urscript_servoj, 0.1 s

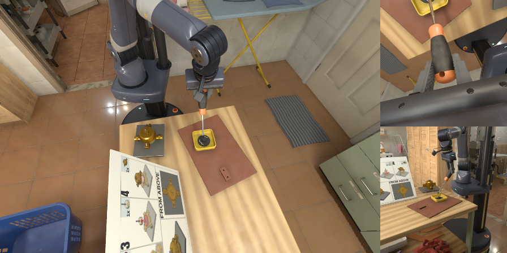R joints -48 34 62 10 93 -140, 351 377 1053, -23 -1 -97, 13 -99 -2, 33. Torso joints 462. Base. Camera 774 362 1507, -53 -3 -84, -7 100 0
servoj([-0.8339, 0.5921, 1.0842, 0.1668, 1.6291, -2.4460])
rq_move(179)
set_torso([0.462])
set_base([0.000, 0.000, 0.0000])

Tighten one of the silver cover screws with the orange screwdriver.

servoj([-0.7130, 0.5970, 1.0960, 0.3435, 1.7882, -2.3549])
rq_move(190)
